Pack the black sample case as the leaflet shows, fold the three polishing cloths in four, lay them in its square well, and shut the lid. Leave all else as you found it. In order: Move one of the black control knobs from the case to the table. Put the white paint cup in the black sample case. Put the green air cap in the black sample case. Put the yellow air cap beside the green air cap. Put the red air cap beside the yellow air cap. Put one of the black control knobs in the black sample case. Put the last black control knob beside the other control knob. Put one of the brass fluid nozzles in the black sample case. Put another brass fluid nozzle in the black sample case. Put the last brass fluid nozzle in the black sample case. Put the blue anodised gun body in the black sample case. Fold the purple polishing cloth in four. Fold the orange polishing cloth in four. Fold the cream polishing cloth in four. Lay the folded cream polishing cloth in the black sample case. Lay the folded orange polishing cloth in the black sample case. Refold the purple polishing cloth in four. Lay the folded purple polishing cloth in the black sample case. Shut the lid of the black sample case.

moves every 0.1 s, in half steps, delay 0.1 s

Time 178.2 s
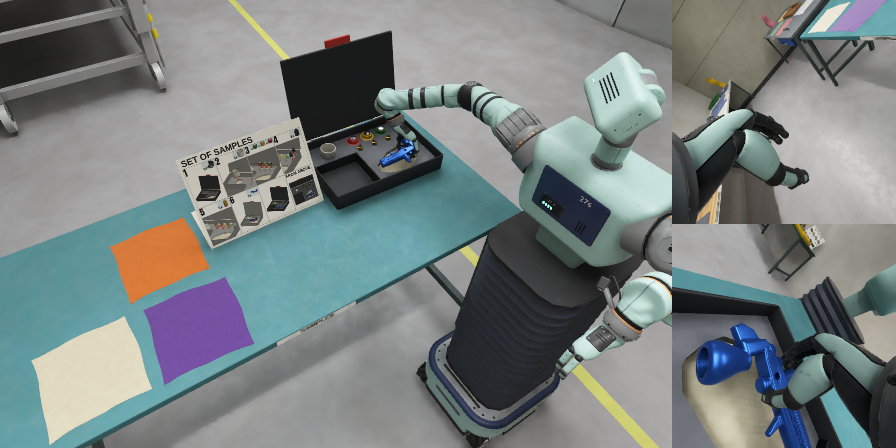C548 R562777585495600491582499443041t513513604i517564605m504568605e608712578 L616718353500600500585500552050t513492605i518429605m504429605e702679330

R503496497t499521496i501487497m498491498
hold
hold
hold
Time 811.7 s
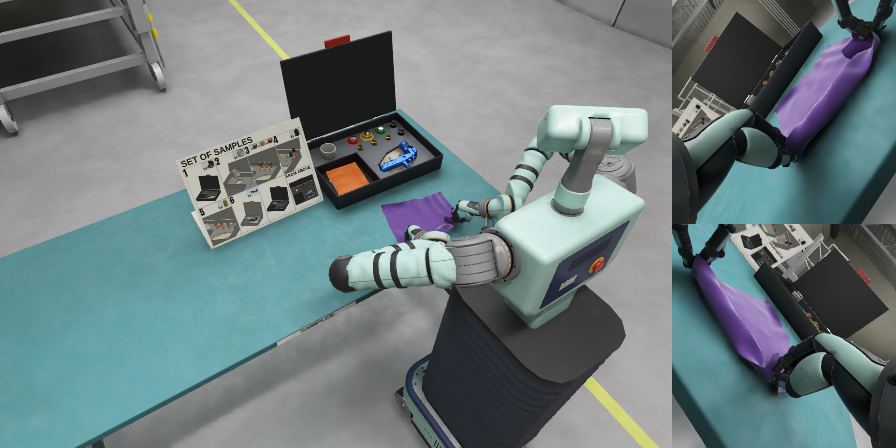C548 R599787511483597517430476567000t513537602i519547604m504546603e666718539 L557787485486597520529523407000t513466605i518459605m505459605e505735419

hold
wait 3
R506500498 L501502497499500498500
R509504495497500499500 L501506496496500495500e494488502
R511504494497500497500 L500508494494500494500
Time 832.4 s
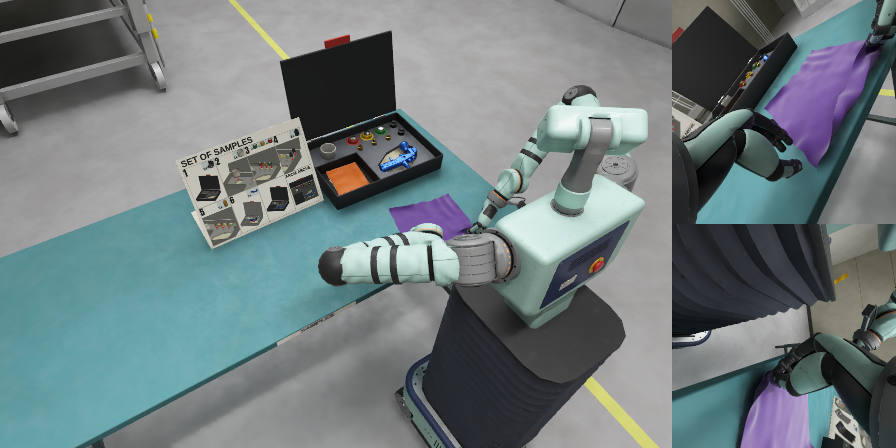C548 R609786498463590520452500412000t513538602i517545605m503544603e675693541 L560782477503600505516504401022t512478604i518444605m503444605e499722415

R505504496
R503502497
hold
R501498497
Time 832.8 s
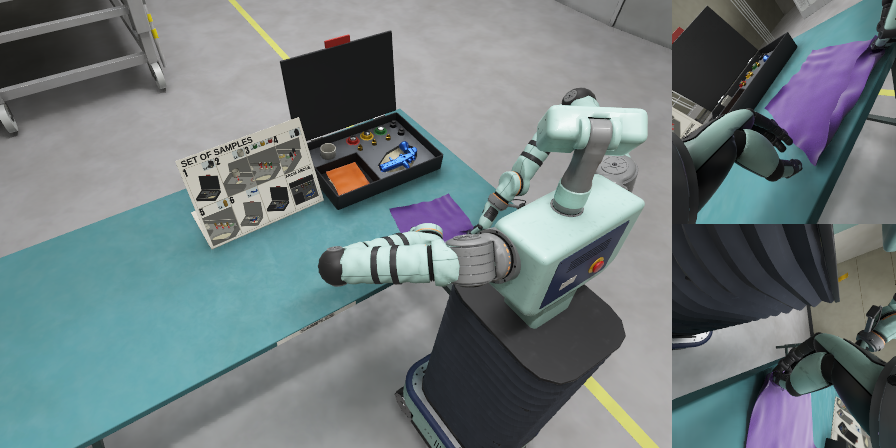C548 R609788498463591520452500412000t513538602i517545605m503544603e675695541 L560782477503600505516504401022t512478604i518444605m503444605e499722415

hold
hold
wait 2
L503498503499514498500t500499500e497480503
L507498508499526496500t501495499i500503499m500502499
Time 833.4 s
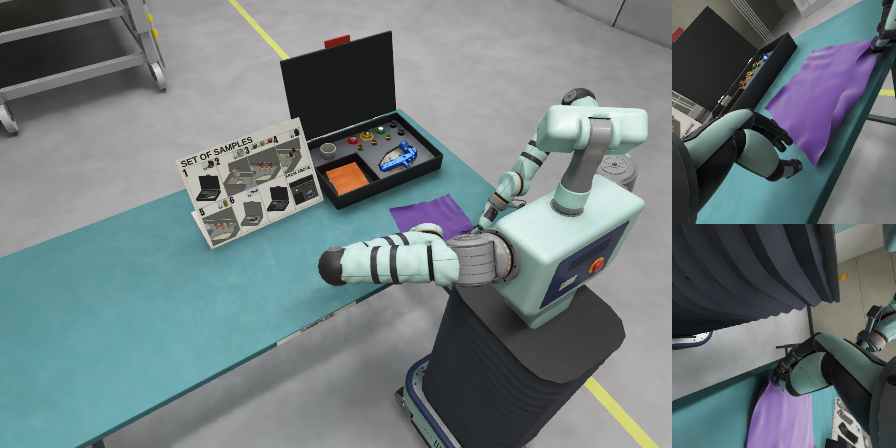C548 R609788498463591520452500412000t513538602i517545605m503544603e675695541 L560782477503600505516504401022t512478604i518444605m503444605e499722415

L507496508499528496500t500498500i500502500m500502500
L507496508499530496500t500497500i500502500m500501500
L507498508501530496500t501492498i499505499m500502499
L507498508501530496500t500497500i500503500m500504500
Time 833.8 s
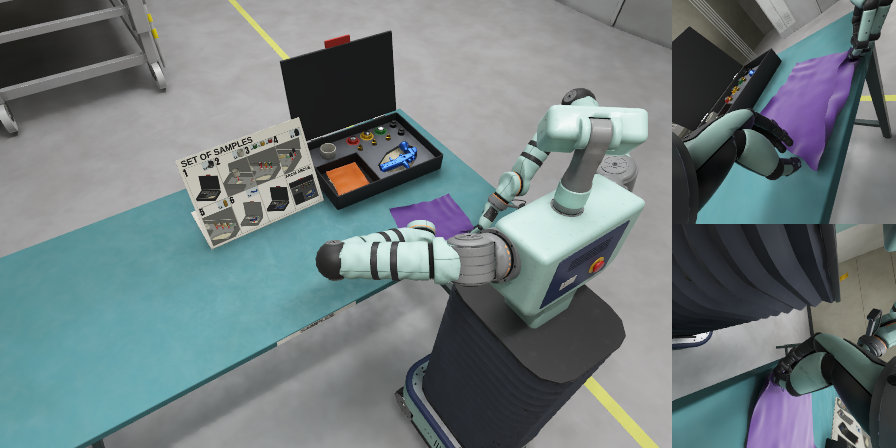C548 R609788498463591520452500412000t513538602i517545605m503544603e675695541 L562782479506600503495503400017t513475604i518446605m503445605e498716415

L509498508499530496500t500499500i500501500m500501500
L509498508499528496500t499503501i500499501m500500501
L509498510499530496500
L509498510499530496500t500496499i500503499m500502499
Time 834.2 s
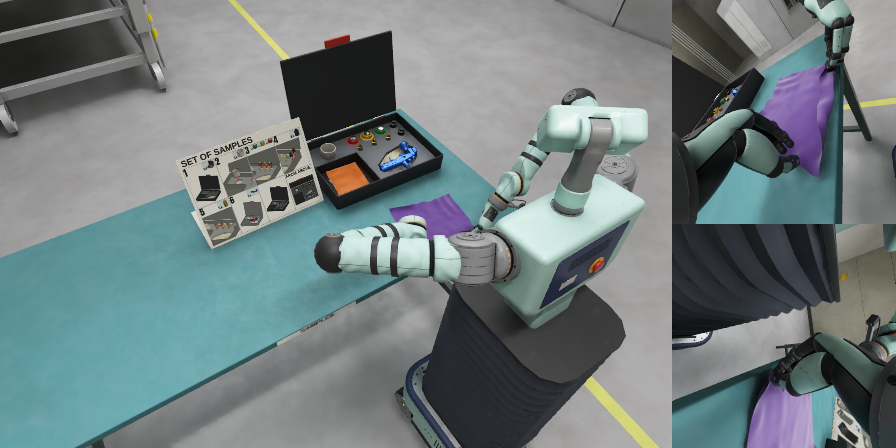C548 R609788498463591520452500412000t513538602i517545605m503544603e675695541 L563782481509600501472503404012t513472604i518448605m503447605e497711417

L511500509498528494500t500499500i500502500m500502500e504468532
L513504508500528494500i500501500m500501500e506468538
L513506508500528494500t501495499i500504499m500502500
L513506508500526494500t500498501i500504500m500504500
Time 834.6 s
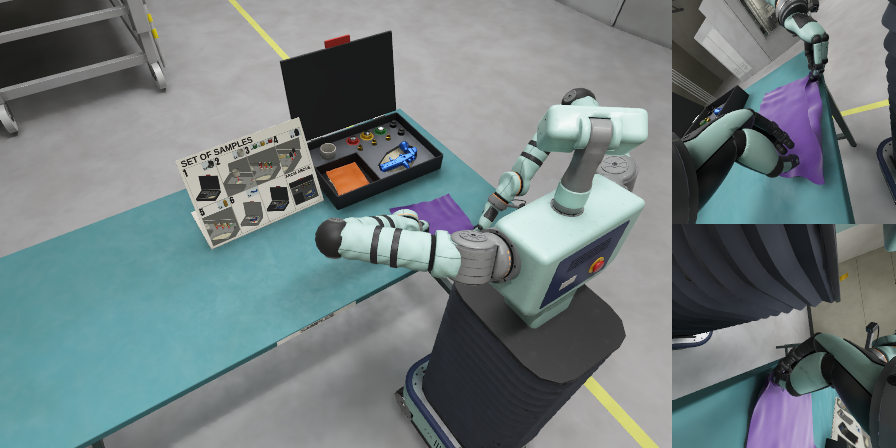C548 R609788498463591520452500412000t513538602i517545605m503544603e675695541 L566783483513599498451504413009t513471604i518450605m503449605e498704424

L516506510500526494500t500498501
L515508508498528494500t500499500i500501500m500501500
L515506508499528496500t501491497i500505498m500503499
L513506508501524496500t500496500i500504500m500505500
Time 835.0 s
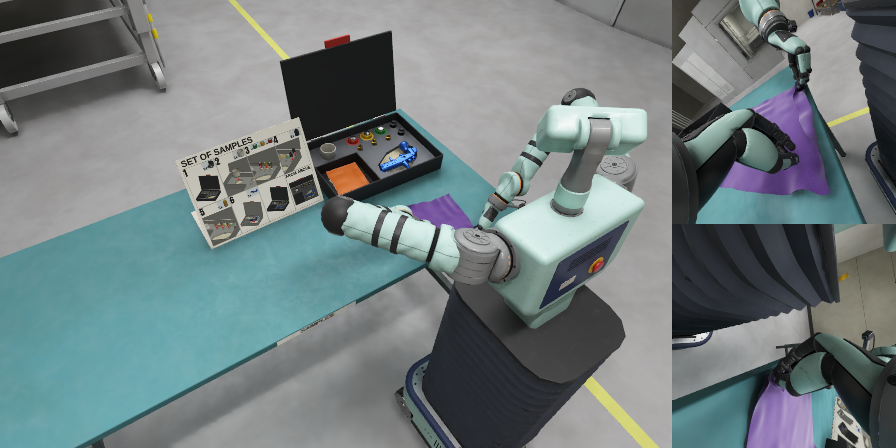C548 R609788498463591520452500412000t513538602i517545605m503544603e675695541 L569785485517598494434507425003t513469604i518453605m503452605e502696436

L511508503499516498500i500502501
L512510498500508500500t499499501i500503501m500504501
L511510494500506500500t500496499i500503499m500501500
L512508492t501488495i499509496m500504498
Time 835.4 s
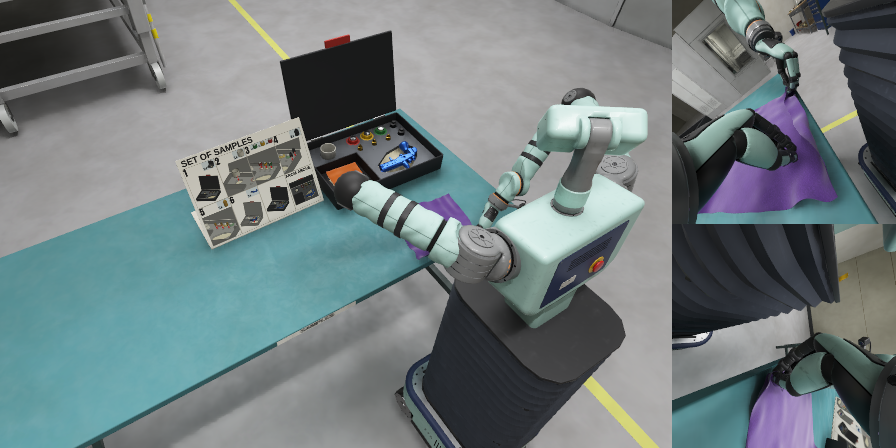C548 R609788498463591520452500412000t512538602i517545605m503544603e675695541 L571787486518598492425508434000t513466604i518455606m503456605e509691446

L514506491499504498500t502481492i499513494m501506497
L516502491497504499500t502482492i499513494m501506497
L518498492497502499500i497512495
L520498491497502499500i496509496
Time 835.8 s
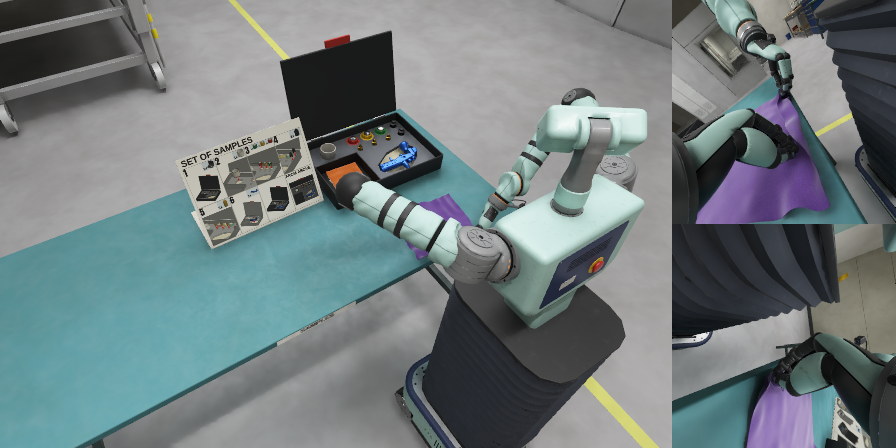C548 R609788498463591520452500412000t512538602i517545605m503544603e675695541 L574789485518598491423508437000t512460603i520460604m504458605e510692449

L520498489497504499500i499510495
L518498490i501511495
L518498492499502498500
L521496493499504498500
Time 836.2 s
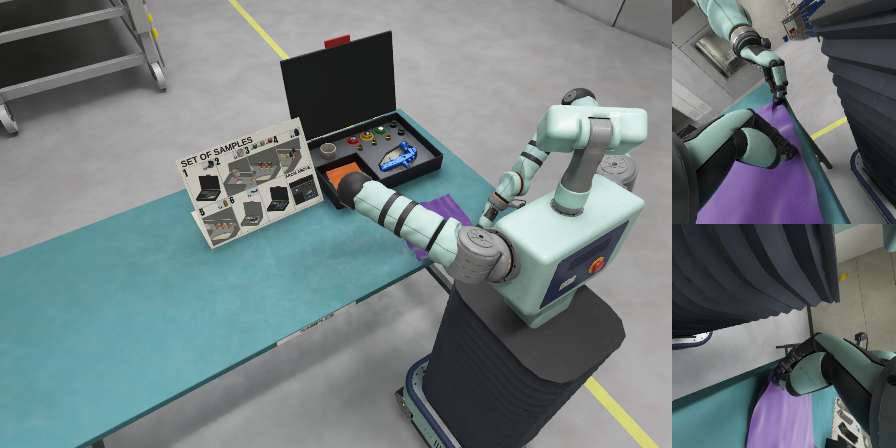C548 R609788498463591520452500412000t512538602i517545605m503544603e675695541 L578789484519598489422508438000t509460602i515460604m504456606e511694450

L523498494
L524498496500502500500
L520496496
L517496494502502499500
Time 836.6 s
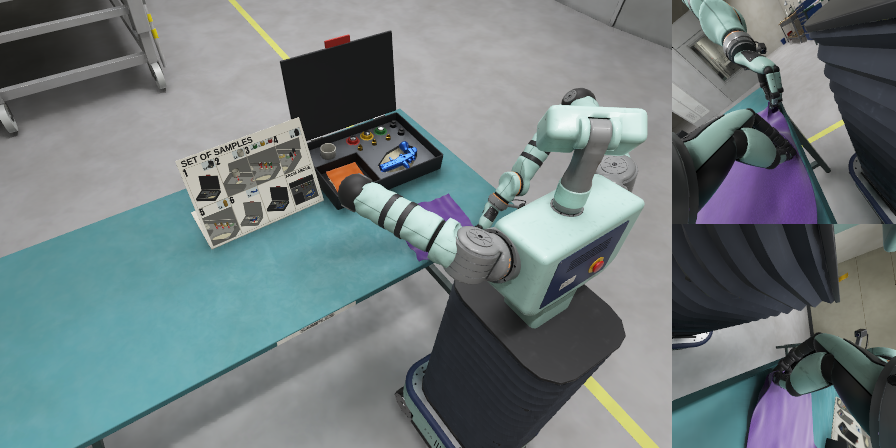C548 R609788498463591520452500412000t512538602i517545605m503544603e675695541 L582790483519597488421508440000t509460602i515461604m504456606e511696451

L513498496
L508498497500502500500
hold
hold
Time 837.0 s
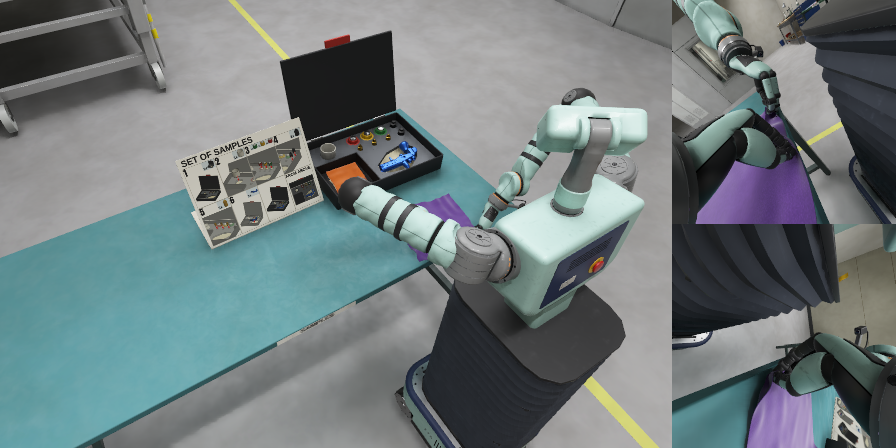C548 R609788498463591520452500412000t512538602i517545605m503544603e675695541 L586789482519597488420509441000t509460602i515461604m504456606e511698451

hold
L510498499502500499500
L518500498506502498500
L520500498506502498500
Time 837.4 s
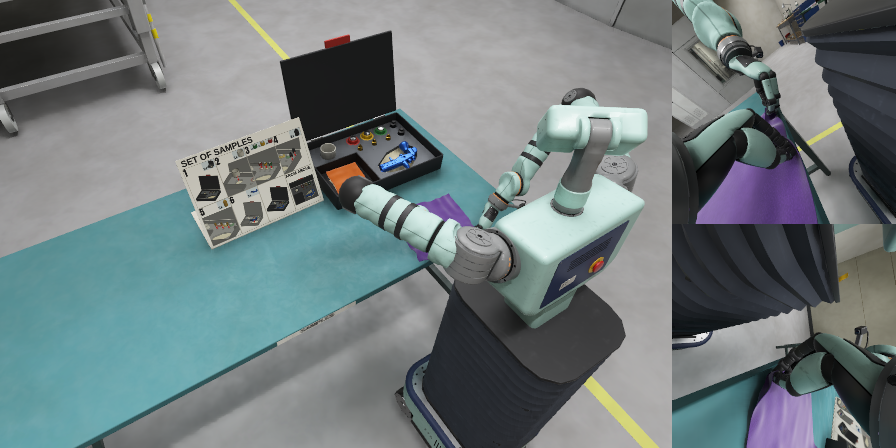C548 R609788498463591520452500412000t512538602i517545605m503544603e675695541 L587789482519597488419509441000t509460602i515461604m504456606e511699451

L520498498506502498500
L520498498506502498500
Rt502511495i500489496 L521500499506500498500
R501498497t502507497i500492497m501499500 L521498499505500496500
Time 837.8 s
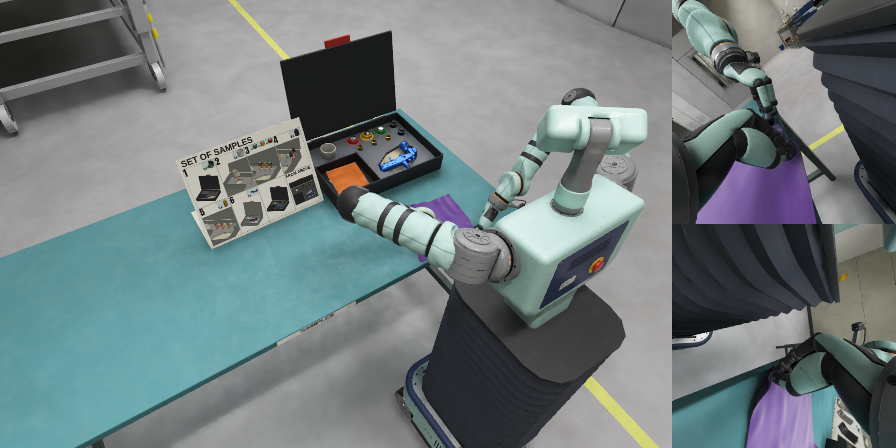C548 R609788498463591520452500412000t512538602i517545605m503544603e675695541 L591790483520598492419512443000t509460602i515461604m504456606e510705449

Rt501498500i500499499m500503501 L519498500
R503498497t500492502i500504500m500505501 L519498500503500497500
R504496494t500491503i500506501m500505502 L519498500503498497500
R508496491t500490502i500507501m500505501 L517496501
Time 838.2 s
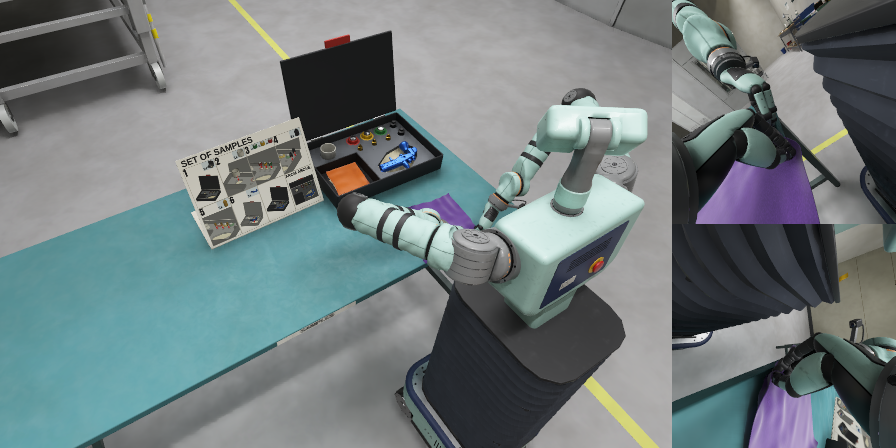C548 R610788498463591520452500412000t513536602i518545604m503546604e676695541 L595790483522597494419515444000t509460602i515461604m504456606e511711448

R510498491t500494501 L515498499501500497500
R511498490m500503500 L515498499
R511496490 L513498502500500500500
R512494492t500498500i500502500m500503500e502494499 L511498503
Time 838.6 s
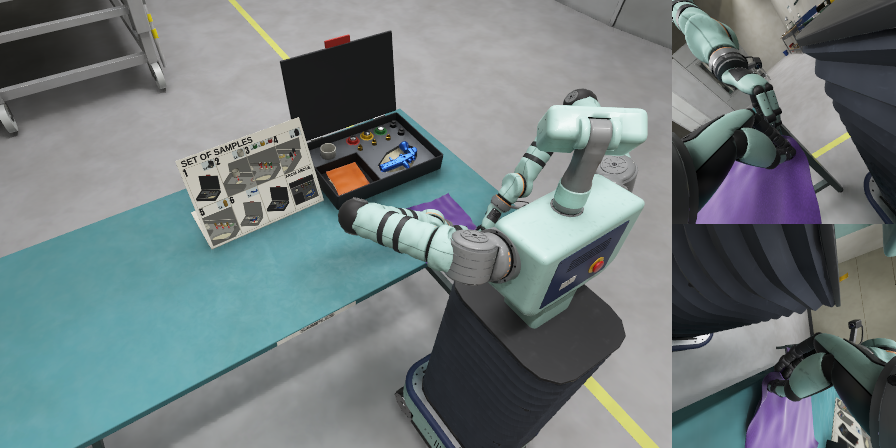C548 R612788496463591520452500412013t513526605i518553605m503552605e677696541 L599790484524597495419517443000t509460602i515461604m504456606e511715448

R513494496500502500500m500502500 L511496503
R513488502496506495500t500498500i500502500m500502500 L513496502
R514484510492512490500t500498500 L514498504
R513482515492514488500i500501500m500501500 L512498504
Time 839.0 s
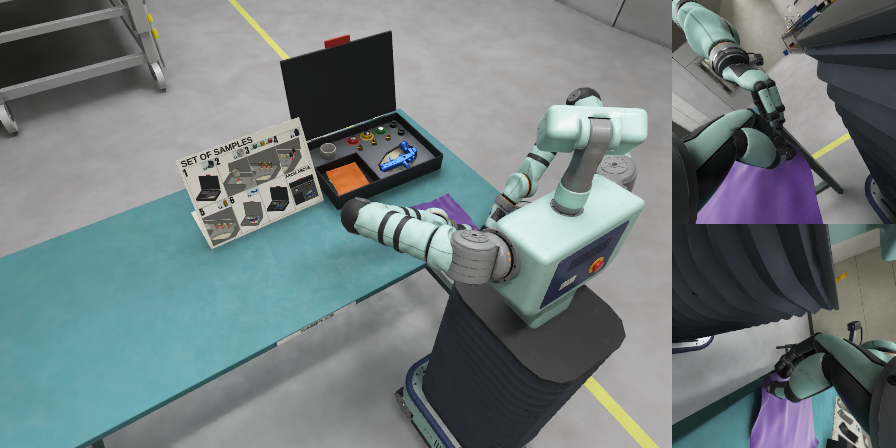C548 R615786496464591520450500413017t513525605i518555605m503554605e679693541 L602790485524597495419517443000t509460602i515461604m504456606e513716450

R514480516492512488500i500501500m500501500 L514498504
R514478516492512488500t500499500m500501500 L514498504
R514478516492514488500t500499500i500501500m500501500 L514496504
R513482515494512487500m500501500 L512496504
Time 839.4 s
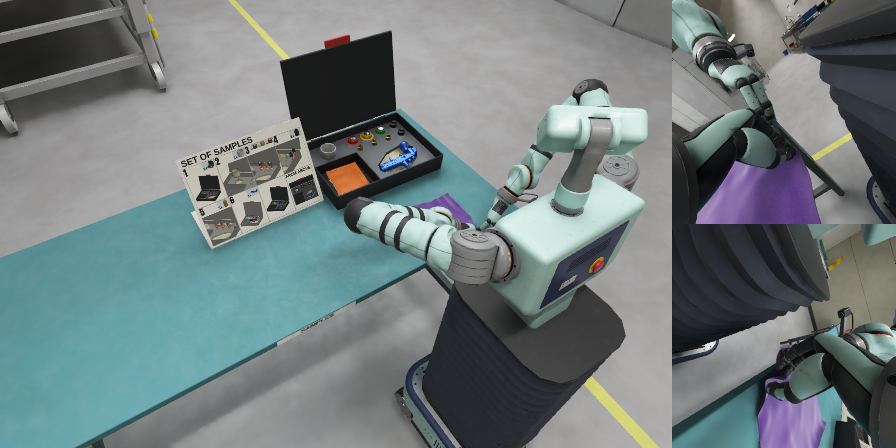C548 R618783499473595517443499418020t513523605i518556605m503555605e680686540 L604790486524597495419517443000t509460602i515461604m504456606e515718452

R510484511494510489500t500499500 L509498503
R507488508496508493500 L507498502
R504492505
R503494501499502498500
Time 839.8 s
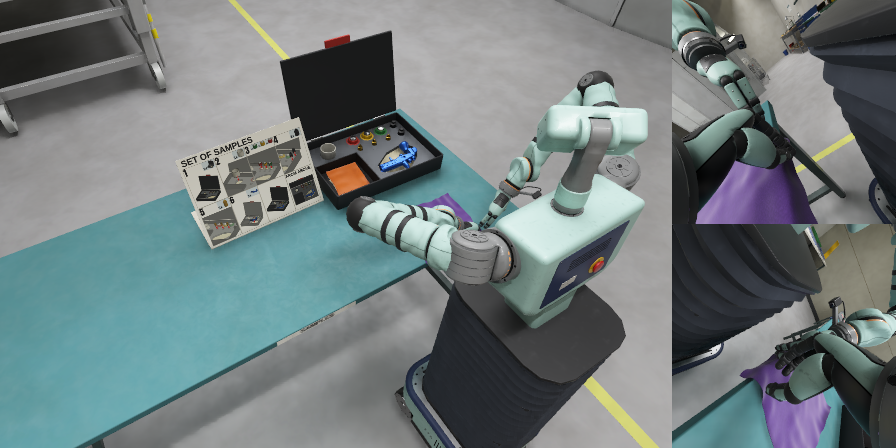C548 R621780503483598514435500424021t512522605i518556605m503557605e680679539 L607790488524597495419517443000t509460602i515461604m504456606e516718453

R502496499 L501496497
hold
L501498497
hold
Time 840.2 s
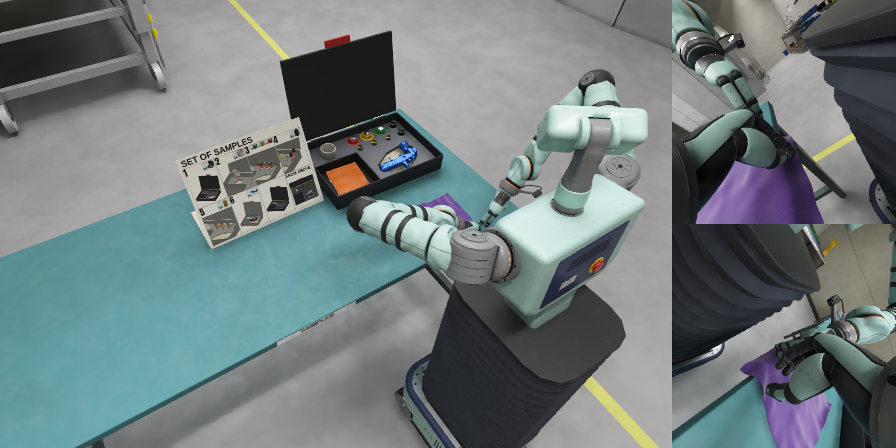C548 R621779503484598514434500425022t512522605i518556605m503557605e680679538 L607790488524597495419517443000t509460602i515461604m504456606e517719453

hold
R499498496 L499498498
hold
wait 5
R498498501 L499496496
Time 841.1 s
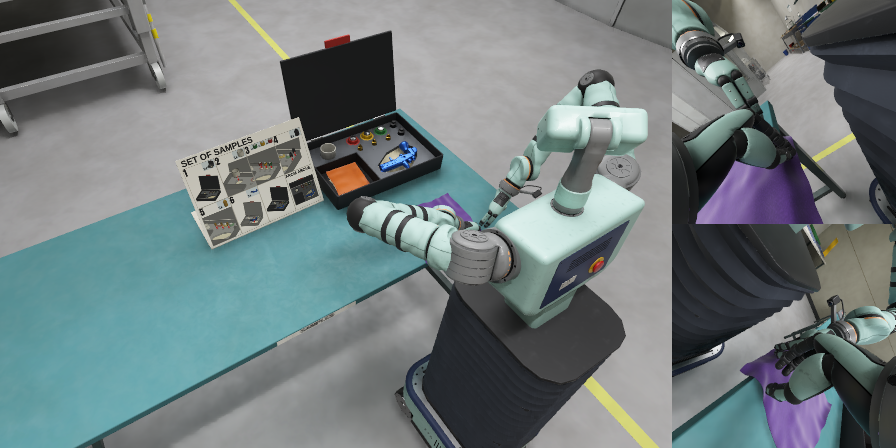C548 R621779503484598514434500425022t512522605i518556605m503557605e680679538 L607790488524597495419517443000t509460602i515461604m504456606e517719453

R490494514497506497500t500499500i500501500m500501500 L499486496501500502500t506489495i501508496m500506496
R480492530494510494500t500498500i500502500m500502500 L497476497502502506500t505497499i502502499m500503498
R474492536494512494500 L494474496502502506500t504508501i502493501m500496499
R471492535494514494500t500498500i500502500m500502500 L494476496502502506500t504507502m500498500
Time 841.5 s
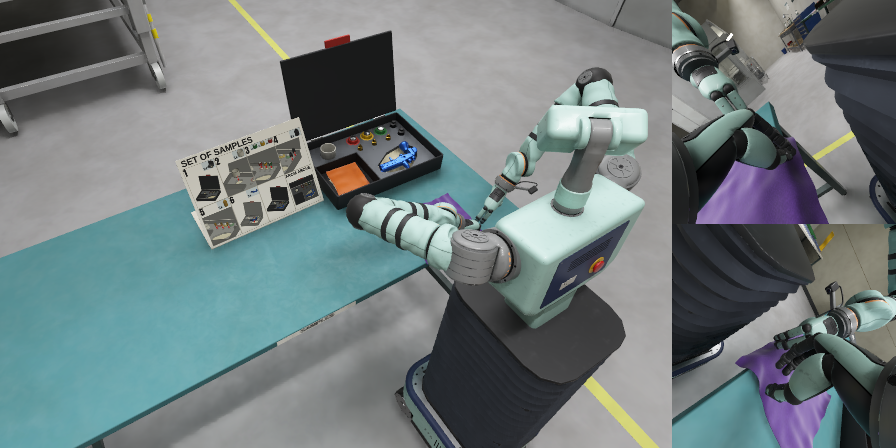C548 R619779507487598512432500427023t512521605i518557605m503557605e678677538 L606788488522598496419516444000t509460603i515461604m503456606e516716454

R469492533494512496500 L492482501503504508500t503512502i501490501m500493500
R464494531494512496500t500498500i500502500m500502500 L488486502503504508500t502506501i501495500m500497500
R459496530495512497500 L484488503503504508500t501509500i501492500m500493500
R459498528495510497500 L480490504503506509500t500503500i500498500m500498500
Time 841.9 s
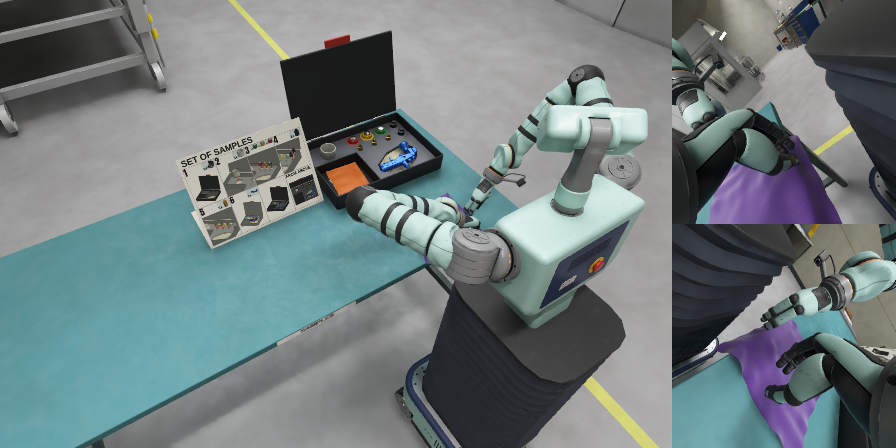C548 R610778515493599507424499435028t512519605i518560605m503560605e671675538 L604784488516599497416512446008t512471604i518450605m504450605e516710455

R459498528495510497500t501499500i500501500 L481492506503508509500t500507500i500493500m500493500
R459496528495512497500t501498500i500501500m500501500 L483494506503506508500t500503500i500497500m500497500
R461496528495512497500i500501500 L484492503503506508500t500507500i500494500m500493500
R459498524497510497500i500501500m500502500 L482492504503506508500t500503500i500498500m500498500
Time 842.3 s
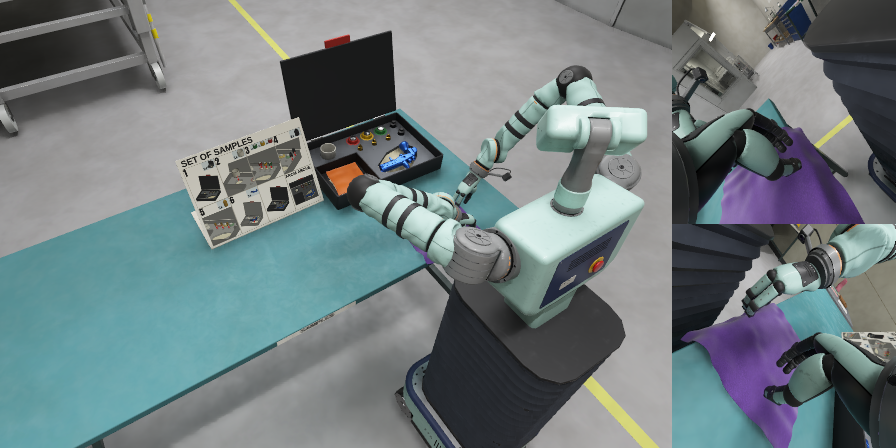C548 R602778521496600504419498441030t513518605i518561606m503561606e663675537 L600783490510599499414508450019t513476604i518445605m504445605e517703457

R458502520497510499500t500499500m500501500 L486496503502504506500t500505500i500496500m500496500
R456504514498508501500t500499500i500501500m500501500 L490500501501502504500t500502500
R457504510498506501500 L492500501501502504500t500503500i500496500m500497500
R457504510500506500500t500499500i500501500m500501500 L492500501501502504500t500503500m500497500
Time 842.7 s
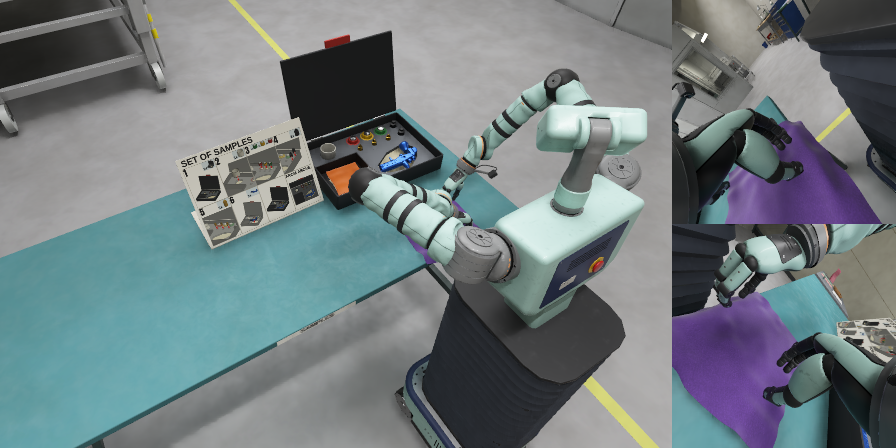C548 R591779527497600500415498447033t513517605i518562606m503562606e655677537 L596783491505600500412505453028t512481604i518440605m503440605e518698458

R458504508500508500500 L494502500501504504500i500498500
R458506508498508501500t500499500i500501500m500501500 L494502500t500503500i500498500m500498500
R461506509498506501500t500499500 L494502502501502502500
R463508508500506500500 L494502502501502504500m500499500
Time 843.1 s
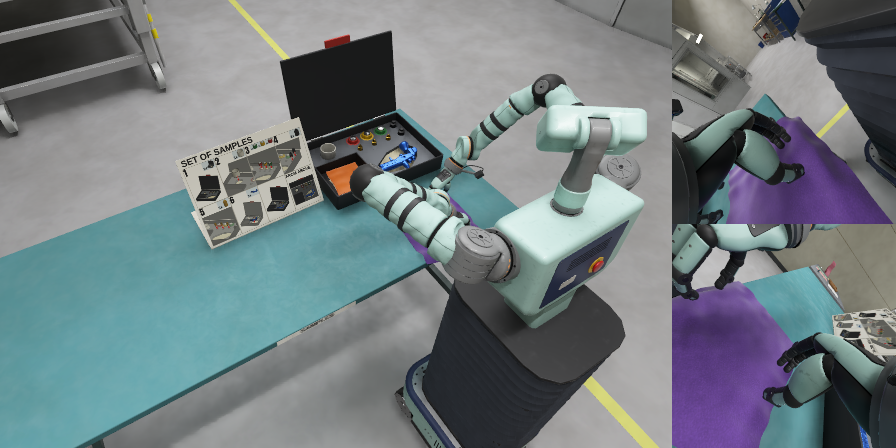C548 R582781529498600499412498452035t513516605i518563606m503563606e647680535 L594783491503600500411503455034t512484604i518437605m503437605e518696459

R470510506500506500500 L497504499
R480510502 L499504496
R487510500501502502500 L501504497
R491508499 L501504497
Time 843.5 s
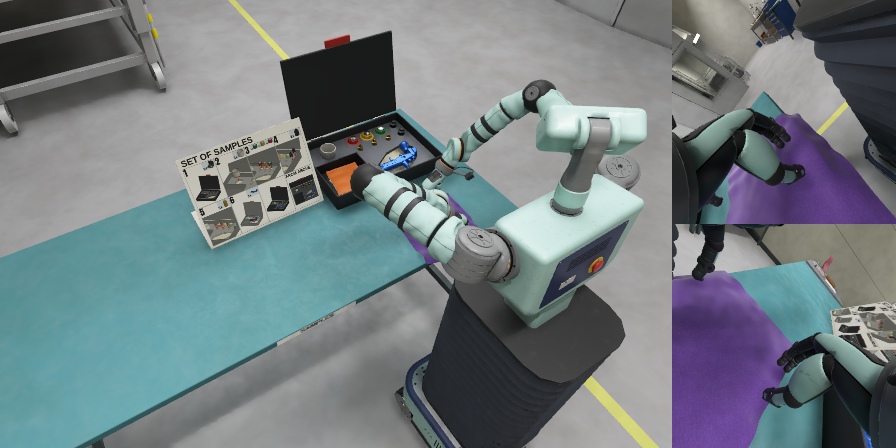C548 R576784530498600498411498455035t513515605i518563606m503563606e641684534 L593785492502600501410502456036t512485604i518437605m503437605e519695459

R494504500 L501502497
R497502499500502500500 L501500497
R500500500
hold
